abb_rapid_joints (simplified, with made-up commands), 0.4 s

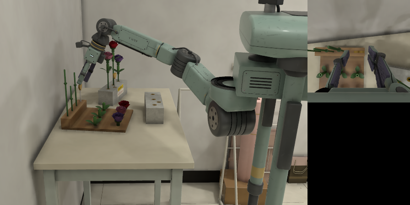R joints 68 101 -75 58 -81 83 -14, 828 -388 152, 44 5 -89, 10 -99 0, 52. Torso joints 607. Base. Camera 306 953 531, 15 -93 -32, -99 -16 2
MoveAbsJ [68.3,101.5,-75.0,57.8,-81.3,82.9,-13.6], v10, fine, tool0;
g_MoveTo 52.2;
Set_torso [607.0];
Set_base [0.0,0.0,0.0];

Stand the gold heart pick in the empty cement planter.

MoveAbsJ [66.6,99.2,-76.6,56.8,-82.9,80.1,-13.9], v100, fine, tool0;
Set_base [-0.1,-0.2,0.0];
